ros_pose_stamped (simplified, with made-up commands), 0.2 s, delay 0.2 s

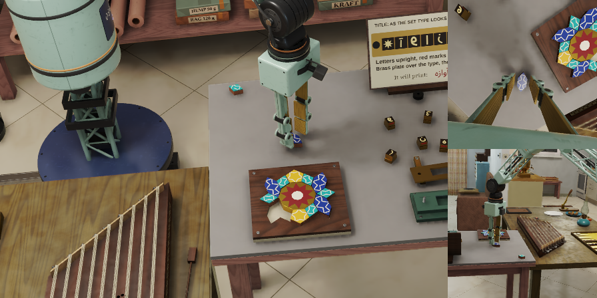R 655 -657 42, 0 0 -100, -66 -75 0, 44. Camera 600 -1916 1257, -6 71 -70, 99 -2 -11
pose: {position: {x: 0.6553, y: -0.6571, z: 0.0424}, orientation: {x: 0.936, y: -0.352, z: 0.001, w: 0.001}}
gripper: {position: 0.0436}

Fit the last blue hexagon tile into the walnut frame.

pose: {position: {x: 0.6553, y: -0.6571, z: 0.0341}, orientation: {x: 0.936, y: -0.352, z: 0.001, w: 0.001}}
